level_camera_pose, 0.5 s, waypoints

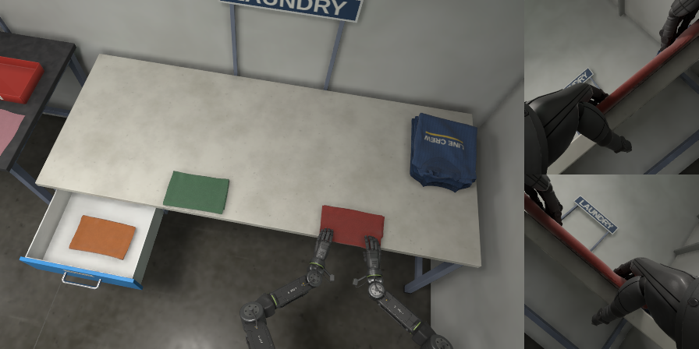R 486 1682 508, 1 61 79, 1 -79 61, 71, tips 12 0 106, 18 84 106, 3 84 105, -10 83 102, -23 82 89. L 322 1683 538, 28 61 74, -21 79 -58, 73, tips 12 2 105, 18 -84 105, 3 -84 105, -11 -83 102, -23 -81 89. Base. Camera 2467, 2 89 45, 100 -2 0
R622920377501561579501421561071t500500500i500500500m500500500r500500500l500500500 L581921385528561574479579442073t500500500i500500500m500500500r500500500l500500500 B500500500

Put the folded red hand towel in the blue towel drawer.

R620922375501541591501409541062t501508499i500495500m500495500r500493500l500497502 L580922382532541585486591461057t501493501i500507501m500505500r500505501l500502501
